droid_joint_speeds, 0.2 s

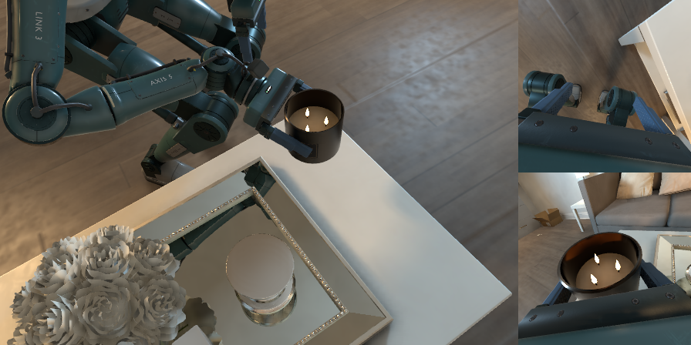R joints 8 59 -47 120 -28 -61 -89, 475 -311 596, 91 -20 -36, -21 -98 0, 99. L joints 58 7 -89 108 59 -97 99, 284 -53 567, 0 0 -100, 0 -100 0, 110. Torso joints 139. Camera 559 -784 1161, -23 52 -82, 96 26 -10

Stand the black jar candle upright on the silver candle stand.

[-0.16, 0.37, 0.29, 0.08, 0.32, -0.33, 0.29, 0.19, 0.00, 0.00, 0.00, 0.00, 0.00, 0.00, 0.00, 0.00, 0.000]
